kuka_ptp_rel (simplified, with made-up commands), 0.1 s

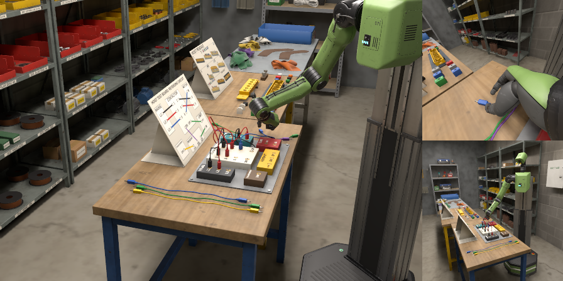R joints -7 29 79 -114 -157, 206 -491 851, -8 -68 -73, -97 24 -11, 13, tips 15 27 124, 15 67 126, 6 43 74, -10 40 66. Torso joints 855. Base. Camera 1469 1202 1676, -46 -79 -40, -87 50 1

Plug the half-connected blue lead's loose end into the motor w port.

PTP_REL {A1 0.55, A2 0.10, A3 -1.37, A4 0.19, A5 -0.34}
GRIP(13.6)
